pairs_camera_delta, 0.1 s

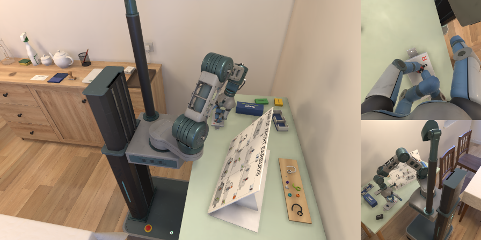R 213 -11 1243, -24 77 59, -24 -64 74, 10, tips 0 -15 158, 93 0 158, 0 14 159, 24 0 99. Base. Camera 864, -5 -75 -66

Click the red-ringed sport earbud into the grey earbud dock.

position x=+0 y=+0 z=-2 rotation rx=-0.1 ry=+0.0 rz=+0.0 grip=-10 thumb thumb_x=+0 thumb_y=+11 thumb_z=-3 index index_x=+0 index_y=+0 index_z=+0 middle middle_x=+0 middle_y=-12 middle_z=-5 ring ring_x=+0 ring_y=+0 ring_z=+1 | base forward=+0 left=+0 turn_left=+0.0
